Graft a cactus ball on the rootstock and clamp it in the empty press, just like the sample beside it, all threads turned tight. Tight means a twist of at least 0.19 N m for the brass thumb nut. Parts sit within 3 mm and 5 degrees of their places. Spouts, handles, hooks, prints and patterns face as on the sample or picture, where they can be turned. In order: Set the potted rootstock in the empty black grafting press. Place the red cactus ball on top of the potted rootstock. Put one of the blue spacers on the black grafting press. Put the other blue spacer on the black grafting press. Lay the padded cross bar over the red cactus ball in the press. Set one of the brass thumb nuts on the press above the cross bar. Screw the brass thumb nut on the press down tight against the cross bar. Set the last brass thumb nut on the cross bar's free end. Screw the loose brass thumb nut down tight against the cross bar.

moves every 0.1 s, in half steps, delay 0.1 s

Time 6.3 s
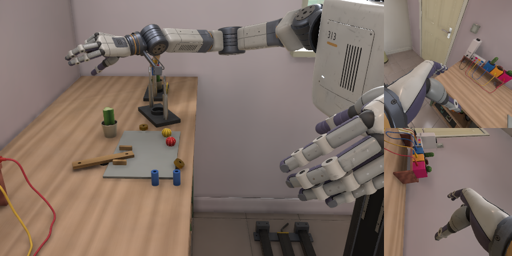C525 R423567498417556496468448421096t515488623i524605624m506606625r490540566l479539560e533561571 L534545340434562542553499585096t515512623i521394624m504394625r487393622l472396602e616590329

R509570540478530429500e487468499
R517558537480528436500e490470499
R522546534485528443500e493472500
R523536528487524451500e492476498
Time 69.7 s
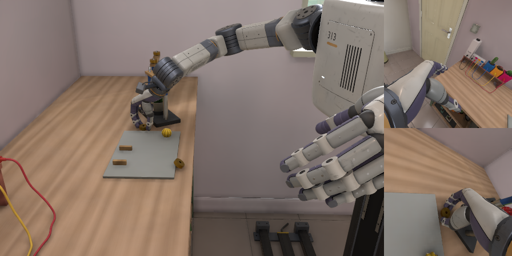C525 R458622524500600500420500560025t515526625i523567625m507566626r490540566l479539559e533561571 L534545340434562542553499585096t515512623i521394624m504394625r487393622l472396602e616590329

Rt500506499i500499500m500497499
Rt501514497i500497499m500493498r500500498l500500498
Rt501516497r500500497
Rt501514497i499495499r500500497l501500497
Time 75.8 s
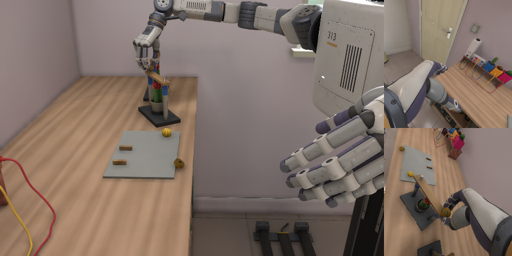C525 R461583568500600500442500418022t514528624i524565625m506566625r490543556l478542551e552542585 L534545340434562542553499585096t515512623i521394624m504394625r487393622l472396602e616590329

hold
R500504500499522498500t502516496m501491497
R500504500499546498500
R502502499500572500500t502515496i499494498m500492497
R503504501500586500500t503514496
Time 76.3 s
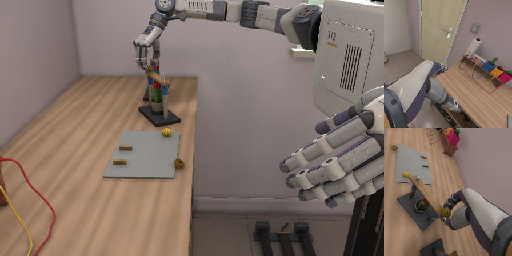C525 R461583568500600500432500427022t514528624i524565625m507566625r490543556l478542551e555540586 L534545340434562542553499585096t515512623i521394624m504394625r487393622l472396602e616590329

R501504502500594500500
R500504500500594500500
R500502500500594500500t502512497e515492505
R500502500500594500500
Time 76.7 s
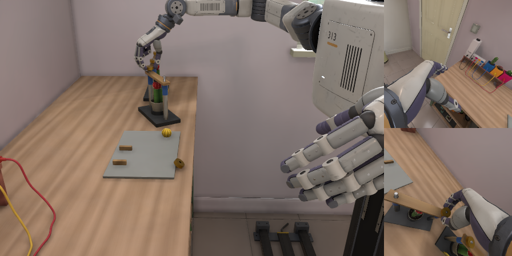C525 R461583568500600500403500477022t515528624i524565625m506566625r490543556l478542551e564534589 L534545340434562542553499585096t515512623i521394624m504394625r487393622l472396602e616590329

R500502500500598500500
R500502500500604500500
R500502500502612499500
R500502500502620499500
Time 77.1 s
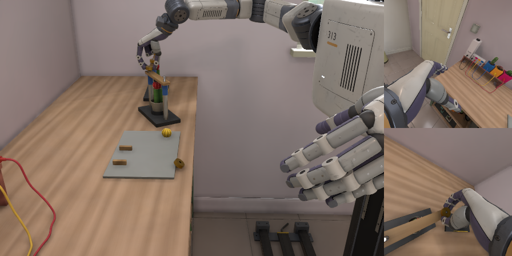C525 R461583568500600499409501540023t515528624i524566625m506566625r490543556l478542551e561537588 L534545340434562542553499585096t515512623i521394624m504394625r487393622l472396602e616590329

R500502500503624501500
R500502500503610501500e409546454
R500502500502582499500
R502500499502556499500
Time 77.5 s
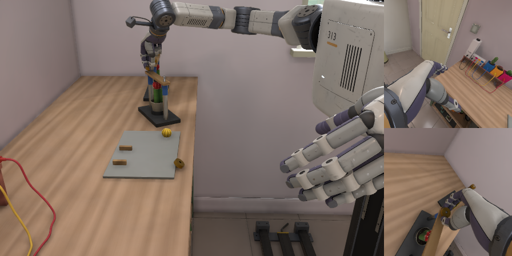C525 R460583567499600500463500593023t516528624i524565625m506565625r490543556l478542551e544547581 L534545340434562542553499585096t515512623i521394624m504394625r487393622l472396602e616590329

R502502499500544500500
R500502500500540500500e469488482
R500502500499540498500e471462485
R500502500499542498500e472444487
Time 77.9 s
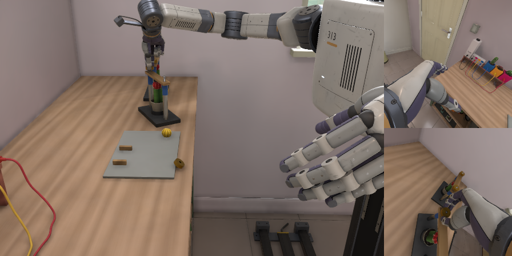C525 R460583567499600500496500600023t516528624i524565625m506565625r490543556l478542551e536549576 L534545340434562542553499585096t515512623i521394624m504394625r487393622l472396602e616590329

R500502500500546500500e471438481 Le500500500
R500502500500548500500e470440476 Le500502500
R500500500500550500500e468448473
R500502500500550500500e466452470
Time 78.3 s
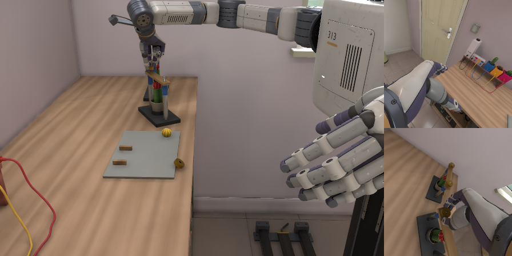C525 R460583567500600500526500597023t516528624i524565625m506565625r490543556l478542551e531537573 L534545340434562542553499585096t515512623i521394624m504394625r487393622l472396602e616590329

R502502499501566497500e461450458
R502502499499592498500e450444442
R500502500500604500500t500513497m500493498e445452433
R500500500500594500500e454468439
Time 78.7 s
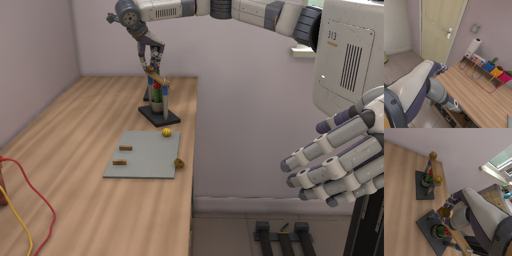C525 R461583567500600500566500575023t516527624i524565625m506565625r490543556l478542551e523527565 L534545340434562542553499585096t515512623i521394624m504394625r487393622l472396602e616590329

R500500500500566500500
Re484494479
R502502499500508500500
R502500499
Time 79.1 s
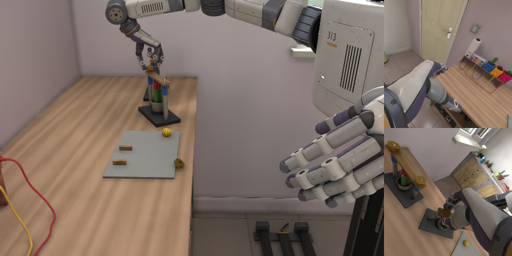C525 R460583568500600500593500537023t515527625i524565625m507565625r490543556l478542551e517523556 L534545340434562542553499585096t515512623i521394624m504394625r487393622l472396602e616590329

hold
Rt501510498i499496499m500495498
R500502500500494500500t500503500i500499500m500499500
R500500500500480500500t500499500i500501500m500501500
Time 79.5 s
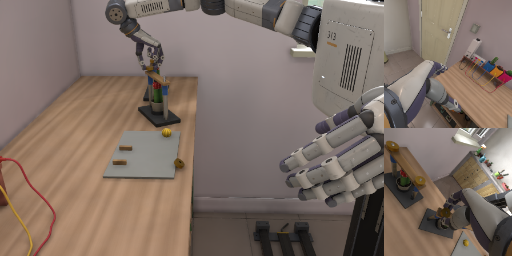C525 R460583568500600500593500537023t515527625i524565625m507565625r490543556l478542551e517523556 L534545340434562542553499585096t515512623i521394624m504394625r487393622l472396602e616590329

R500500500500442500500t500497500i500503500m500503500
R500502500500406500500t500495500i500505500m500506500
R500502500500384500500t500495499i500506500r500500503l500499501
R503500501500378500500t500498500i500503501r500498506l501498505e567512571
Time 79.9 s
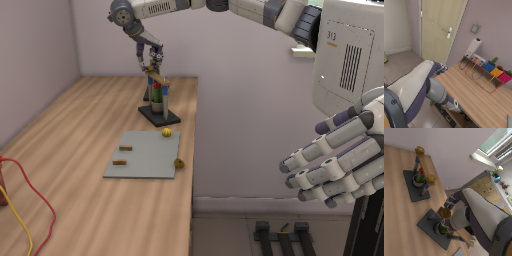C525 R460584567500600500568500573032t515523625i524570625m507570626r490543556l478542551e521521561 L534545340434562542553499585096t515512623i521394624m504394625r487393622l472396602e616590329

R502500499500378500500r500499504l500498504e576536577
R500500500500378500500r500498505l501498504
R498500501500378500500r500499504l501498503e592556572
R500500500500378500500r500498503
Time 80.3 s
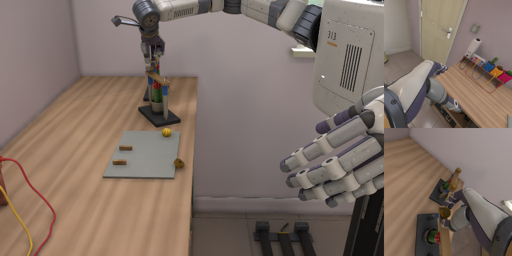C525 R460584568500600500493500600035t515521625i524572626m507572626r490541563l479539556e536525575 L534545340434562542553499585096t515512623i521394624m504394625r487393622l472396602e616590329

R500500500500380500500r500500502l500500502
R500500500500380500500r500500502
R501500502498382501500
R501500502498382501500l500501501
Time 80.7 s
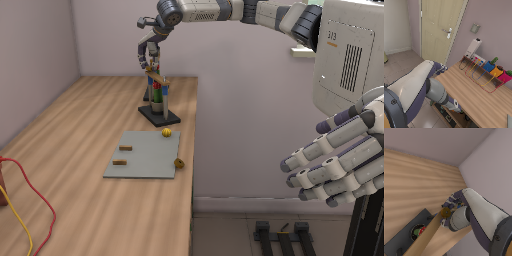C525 R460583567501600500423501563035t515521625i524572626m507572626r490540566l479538559e553537586 L534545340434562542553499585096t515512623i521394624m504394625r487393622l472396602e616590329

R501502502498388501500
R498502501498394501500
R498502501498398501500
R498500501498398501500
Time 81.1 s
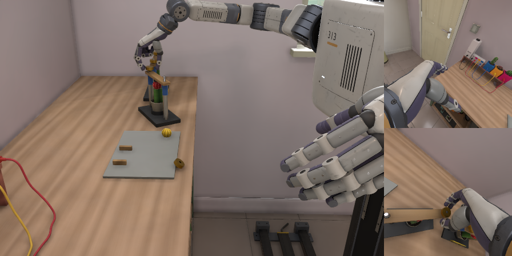C525 R461583567501600501400501494035t515521625i524572626m507572626r490540566l479539559e564544589 L534545340434562542553499585096t515512623i521394624m504394625r487393622l472396602e616590329

R500500500498398501500
R498500501500396500500
R498500501500396500500
R499500498500402500500
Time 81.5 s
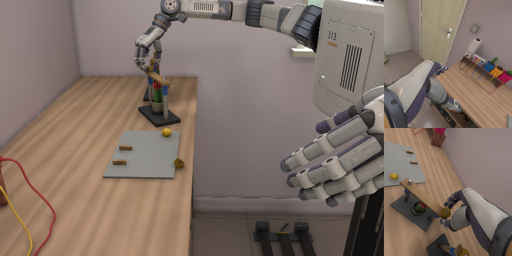C525 R461583568500600501426501432035t515521625i524572626m507572626r490540566l479539559e559540588 L534545340434562542553499585096t515512623i521394624m504394625r487393622l472396602e616590329

R499500498498414501500
R499500498498446501500e448474474
R500500500500476500500
hold
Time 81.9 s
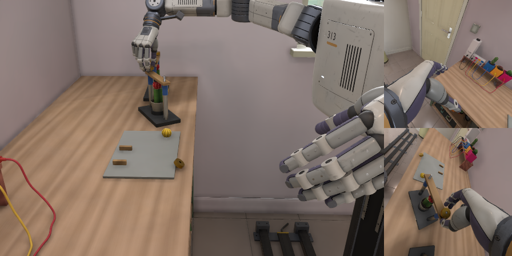C525 R460584567500600500466500406035t515521625i524572626m507572626r490540566l479539559e545534582 L534545340434562542553499585096t515512623i521394624m504394625r487393622l472396602e616590329

R503500501
hold
Rt500507500i500493500m500494500
hold
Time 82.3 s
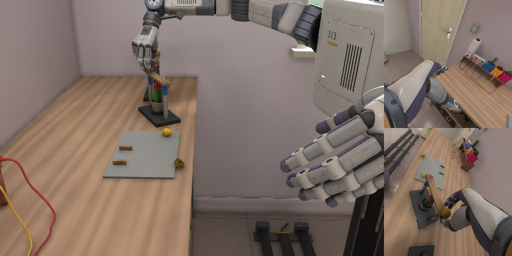C525 R460583568500600500467500405035t515522625i524571626m507572626r490540566l479539559e545533582 L534545340434562542553499585096t515512623i521394624m504394625r487393622l472396602e616590329

R500500500500506500500m500494499
R500500500500516500500t500505499i500497499m500499499r500500499
R500500500500540500500t501507498i499497499m500499499r500500497l501500498
R500500500500574500500t501506498
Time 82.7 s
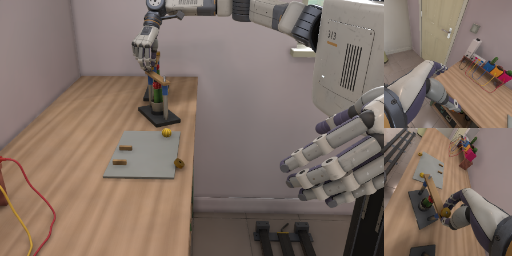C525 R460583568500600500461500408024t515527625i524565626m507567625r490540566l479539559e546534582 L534545340434562542553499585096t515512623i521394624m504394625r487393622l472396602e616590329

R500500500500598500500t501508498i499495499m499496499r500500497l501500497
R500500500499604503500t501506499i500496499m499497500r500500497
R500500500501604502500t501506499i500495499r500500497l500500498
R500500500500602500500t501507499m500497499l500501498
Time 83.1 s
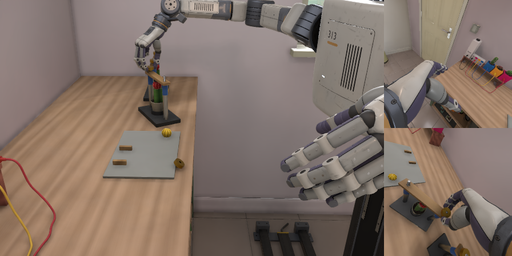C525 R461584568500600500414500448023t515527624i524565626m506566625r490540562l479539556e559540588 L534545340434562542553499585096t515512623i521394624m504394625r487393622l472396602e616590329

R500500500500600500500t501508499r500501498e520516501
R500500500500600500500t501507499l500501498
R500500500500604500500t501505499i499496499m500498499l500501499
R500500500500606500500t501503499i499497499m500499500r499501500
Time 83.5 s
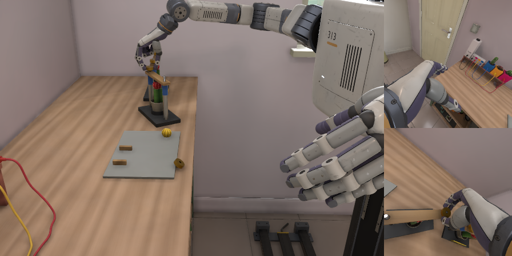C525 R461583567500600500401500513023t515528625i524565626m506566625r491541560l479540554e564543589 L534545340434562542553499585096t515512623i521394624m504394625r487393622l472396602e616590329

R500500500500612500500r499500501l500500502
R500500500500620500500t501503499r500500502l500499502
R498500501500622500500i499496499m500497499l500499502e409452461
R498500501502622499500t501505499i499495499
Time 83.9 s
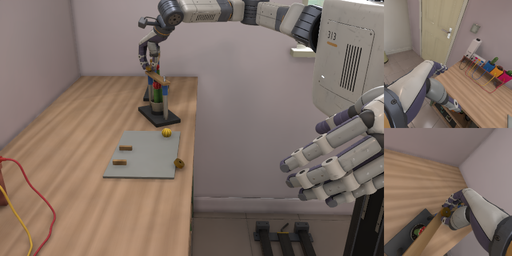C525 R461584567500600499437500578024t515527624i524566626m506567626r490541561l478540555e554538586 L534545340434562542553499585096t515512623i521394624m504394625r487393622l472396602e616590329

R501500502502620499500t501508499i499494499m500496499r500500499l501500499e404450443
R500500500502620499500t501509498m500497499r500501498l501501498
R501498502500622500500t500507498i499495499m500498499r500501497
R500500500500620500500t500506499i499497499m500499500
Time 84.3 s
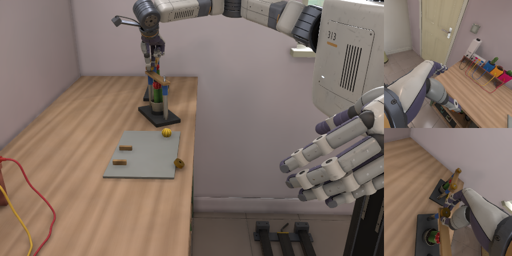C525 R460584568500600500513500599023t515527625i524565626m506565625r490542560l479540554e536529576 L534545340434562542553499585096t515512623i521394624m504394625r487393622l472396602e616590329

R503500501500620500500t500505499r499500500e430488436
R502500499501614497500i500497499l500500501e438474430
R503498501500602500500t500505499r500499502l500499501e447466436
R500498500500580500500t500505499m500500499l500499501e461476447
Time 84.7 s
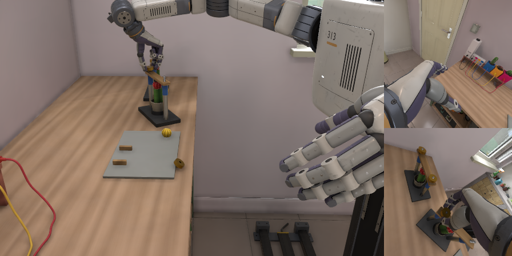C525 R461584568501600500579500561024t515526625i524565626m506566625r490542560l479541554e522526563 L534545340434562542553499585096t515512623i521394624m504394625r487393622l472396602e616590329

R500498500501544502500l500499501
R500500500500516500500r500500501
Rt501506499m500498500
hold
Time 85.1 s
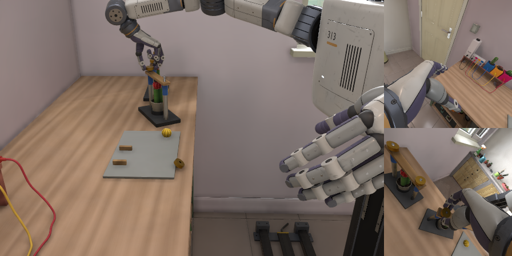C525 R460584568500600500593500537024t515527625i524565626m506566625r490541561l478539555e517523556 L534545340434562542553499585096t515512623i521394624m504394625r487393622l472396602e616590329

Rr500500499l501501500
R502498499500496500500t500502500i500498500m500499500
R502498499500492500500t500499500i500501500m500501500r500500501l500499500
R501500502500460500500t500497500i500503500m500503500r500500501l500499500
R501500502500418500500t500496500i500505500m500505500
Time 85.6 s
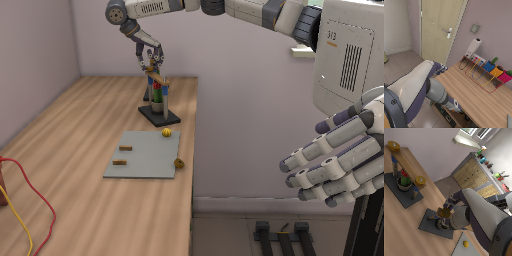C525 R461583568500600500592500539025t515526625i524566626m506566626r490541561l479540555e517523557 L534545340434562542553499585096t515512623i521394624m504394625r487393622l472396602e616590329

R502500499500388500500t500496500i500506500r500500501l500500501
R502498499500380500500r500500502l500500502
R500500500500380500500i499502500m500501500l500500503e576520574
R500502500500378500500i499500500r500500502e581548578
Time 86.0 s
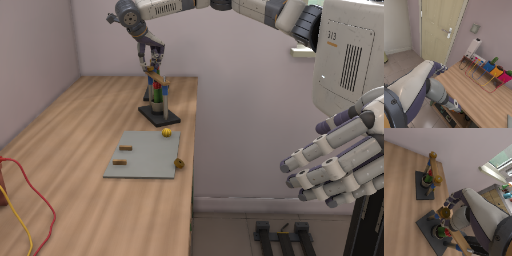C525 R461583568500600500550500587035t515522625i524572626m506571626r490541563l478539557e526520566 L534545340434562542553499585096t515512623i521394624m504394625r487393622l472396602e616590329

R500502500498378501500r500500502l501500502
R500500500500378500500
R500498500500380500500t500501500r500499501
R500500500500380500500r500499501
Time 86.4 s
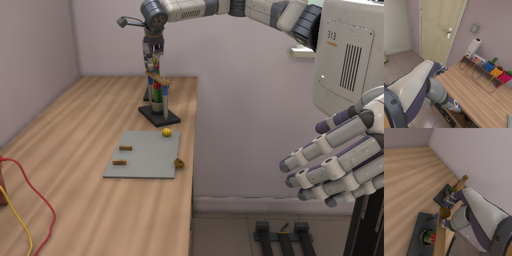C525 R461584568500600500471500596035t515521625i523572626m506571626r490541565l479539559e543530580 L534545340434562542553499585096t515512623i521394624m504394625r487393622l472396602e616590329

R501500502500380500500
R501502502498380501500
R501502502498386501500
R498502501498392501500
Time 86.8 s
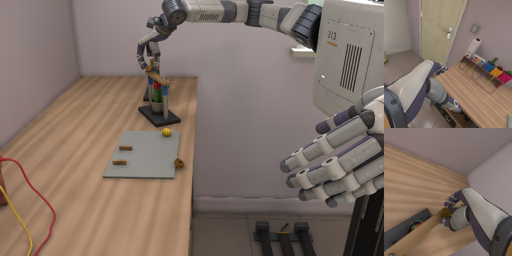C525 R461583567501600500411500545035t515522625i523572626m506571626r490540566l479539559e560541588 L534545340434562542553499585096t515512623i521394624m504394625r487393622l472396602e616590329

R498500501498398501500
R498500501498398501500
R498500501500398500500
R498500501500396500500
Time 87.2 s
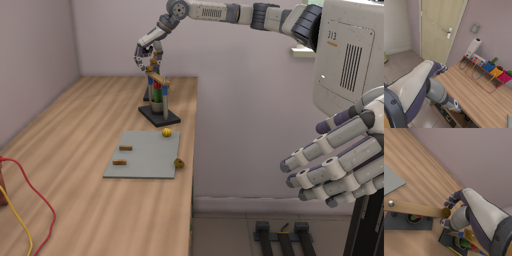C525 R461584568500600500403501476035t515522625i523572626m506571626r490540566l479539559e564543589 L534545340434562542553499585096t515512623i521394624m504394625r487393622l472396602e616590329

R500500500500396500500
R500500500498398501500
R499500498498408501500
R498500497498432501500
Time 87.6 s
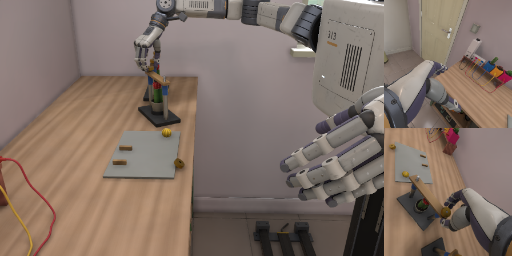C525 R461584568500600500440500420035t515522625i523572626m506571626r490540566l479539559e553537586 L534545340434562542553499585096t515512623i521394624m504394625r487393622l472396602e616590329

R499500498500464500500
hold
hold
hold
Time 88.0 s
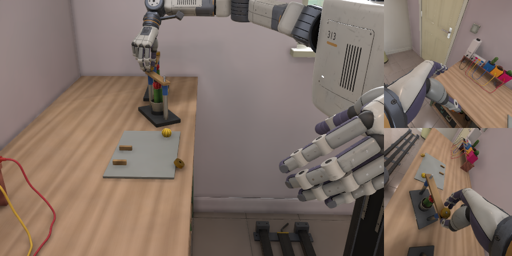C525 R460584568500600500468500405035t515522625i523572626m506571626r490540566l479539559e545534582 L534545340434562542553499585096t515512623i521394624m504394625r487393622l472396602e616590329

hold
R499500498
Rt500507500i500494500m500494500
hold
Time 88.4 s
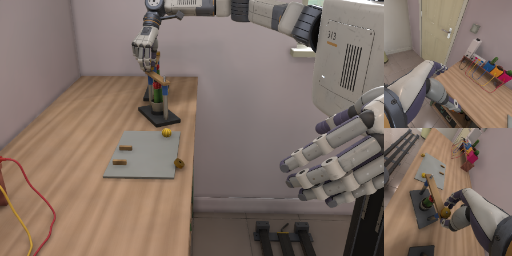C525 R461584568500600500467500405035t515522625i523572626m506571626r490540566l479539559e545534582 L534545340434562542553499585096t515512623i521394624m504394625r487393622l472396602e616590329

R501500502500506500500t500502500i500497500m500498500
R500500500500518500500t500505498i500499499m500500499r500500499l500500499
R500500500500544500500t500503499i500498499m500498499r500501500l500500501
R500500500500576500500m500498500
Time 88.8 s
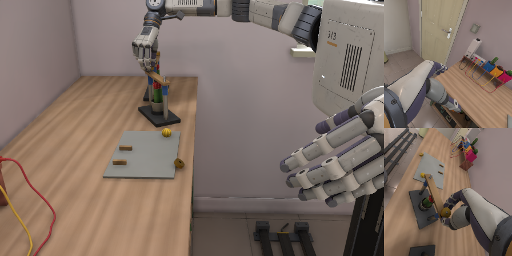C525 R461584568500600500463500407026t515526625i523567626m506568625r490540566l479539559e546534582 L534545340434562542553499585096t515512623i521394624m504394625r487393622l472396602e616590329

R503500501500600500500t501507499i500497500m500497500r500500499l500500499
R502500499501604502500t501509498i500496500m500497499r500500497l501500497
R500500500501604502500m500496498e557534515
R500500500500600500500i499496499m500495498r500500497l501500497
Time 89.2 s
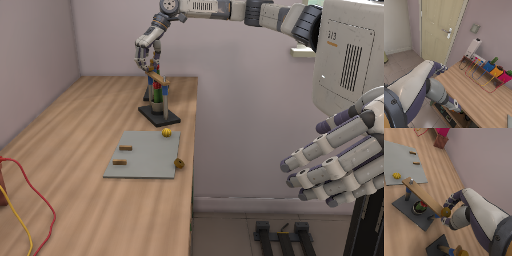C525 R461584568501600500418501443024t514528624i524566626m506567626r490540564l479539558e560540588 L534545340434562542553499585096t515512623i521394624m504394625r487393622l472396602e616590329

R500500500498602501500t502507499r500500497
R500500500500602500500l500500498
R500500500500604500500i499496499r499500497l500500498
R500500500500608500500
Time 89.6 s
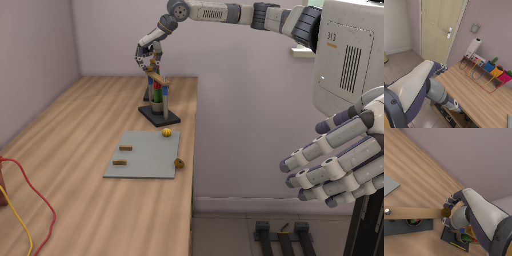C525 R461584568500600500400500506023t515528624i524566626m507567625r491540561l479539555e564543589 L534545340434562542553499585096t515512623i521394624m504394625r487393622l472396602e616590328

R498500501500614500500
R498500501500618500500t501506499r500501499l500501499e419456471 Le501500502
R498500501502622499500m500496499
R499498503502622499500r500502499l500501499
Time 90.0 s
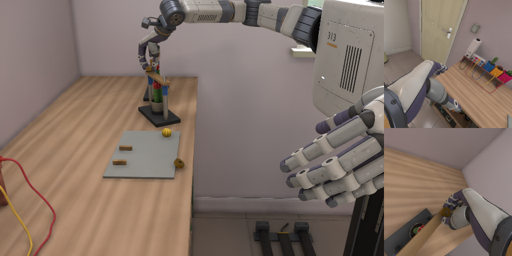C525 R461584567500600499431501572023t515528625i524566626m507567625r490540559l479540554e554538586 L534545340434562542553499585096t515512623i521394624m504394625r487393622l472396602e616590328

R500502500502622499500t500506498i500497499m500498499
R500500500500622500500t500505498r500501501
R501500502500620500500t500505499i500498500r500500502l500500501e417478437
R501500502500622500500t501507498i499497499m499497499
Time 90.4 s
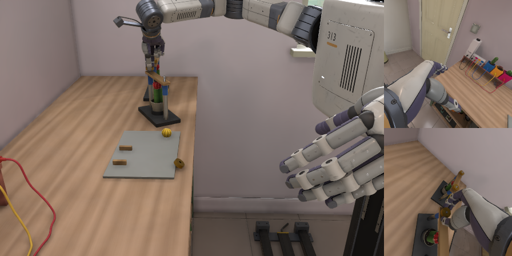C525 R461584567500600500504500600024t515527624i524566625m507567625r490542558l478541553e536530576 L534546340434562542553499585096t515512623i521394624m504394625r487393622l472396602e616590329

R503500501501620497500t501508498r499500500e431482433
R502500499501614497500t501509498r500500499l501500499e438472430
R501498502500598500500r500500498e451468439
R501498502501574502500i499496499l500501499e465478453
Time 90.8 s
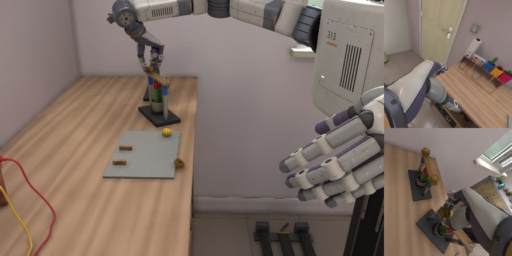C525 R461584567501600500575500566023t515527624i524565625m506566625r490542559l478540553e522526563 L534545340434562542553499585096t515512623i521394624m504394625r487393622l472396602e616590329

R501498502501540502500r500501499
R500498500500516500500
hold
hold
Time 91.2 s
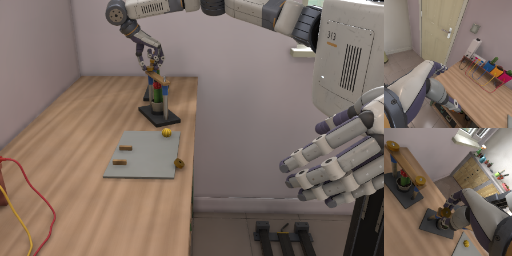C525 R461584568500600500593500537023t515527624i523565625m506566625r490543558l478541552e517523556 L534545340434562542553499585096t515512623i521394624m504394625r487393622l472396602e616590329

hold
hold
R502498499500494500500t501505499i500498499m500498499
R502498499500484500500t500501500i500499500m500499500
R501498502500448500500t500498500i500502500m500502500
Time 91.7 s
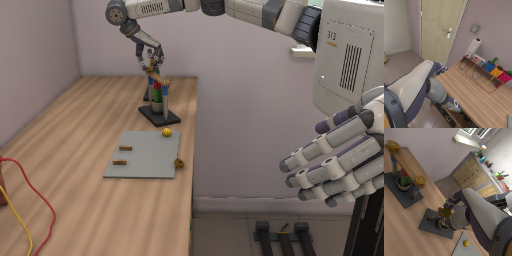C525 R461584568500600500592500539024t515527624i524566625m506566625r490543558l478541552e517523557 L534545340434562542553499585096t515512623i521394624m504394625r487393622l472396602e616590329

R501500502500408500500t500496500i500504500m500504500e540476541
R502500499500382500500t500496500i500504500m500505500e558486560
R502500499500378500500m500503500
R500500500498380501500r500500502l501499502e575530576
